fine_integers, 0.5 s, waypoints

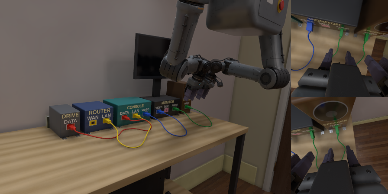R 337 -292 131, 35 0 -94, 0 -100 0, 42. L 338 -171 131, 34 0 -94, -1 -100 0, 42. Base. Camera -369 803 347, 73 -66 -19, -66 -75 6
33715,-29166,13145,30877,-21,5533,4230,33834,-17060,13084,-30933,115,-5475,4230,0,0,0

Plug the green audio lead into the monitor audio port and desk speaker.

33339,-29201,13227,30879,-21,5491,4230,33396,-17061,13273,-30914,94,-5470,4230,1,-5,-1
